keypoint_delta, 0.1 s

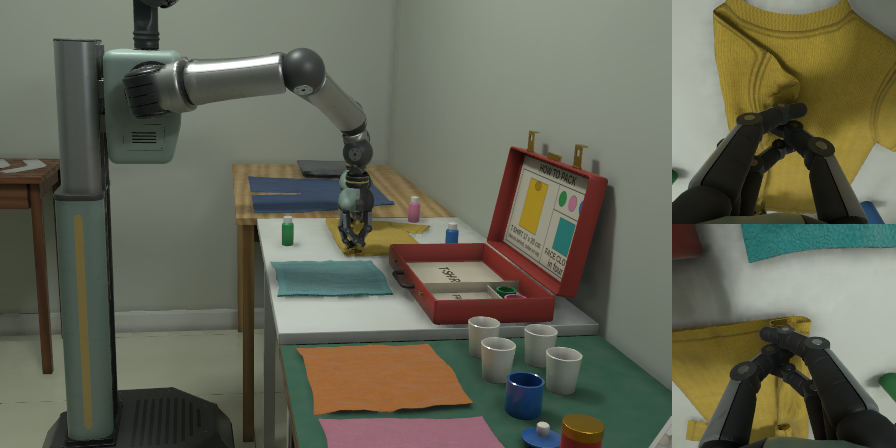R 64 499 1873, 0 100 0, -99 0 -13, 0, tips 0 4 140, 23 -16 138, 0 13 151, -23 -16 138. L 68 496 2122, 1 100 0, 99 -1 15, 0, tips 0 -8 140, 23 14 138, 0 -21 151, -23 16 138. Base. Camera 1312, 1 24 97, 100 -3 0

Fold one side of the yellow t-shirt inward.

R499501500505500500496500499t500519485i500500500m500469485r500500500 L496503500505500500496500498t500483486i500500500m500534485r500501500
